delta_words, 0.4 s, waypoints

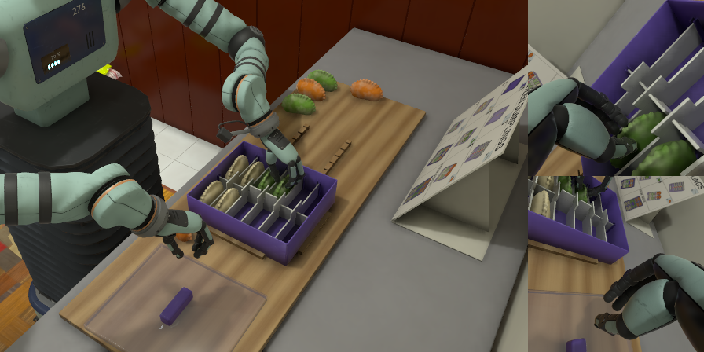R -123 714 576, 0 100 0, 94 0 33, 15, tips 13 26 105, 18 53 106, 3 53 105. L 48 769 808, 3 100 -1, -84 3 54, 15, tips 12 -26 105, 18 -53 105, 3 -53 105. Base. Camera 842, 1 68 73, 100 -1 0

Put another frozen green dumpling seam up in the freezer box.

R right 0 open 1t500500500i500500500m500500500 L right 2 up 25 away 13 tipaway 1 cw 3 tipleft 1 open 1t500501500i500500500m500499500 B500500500
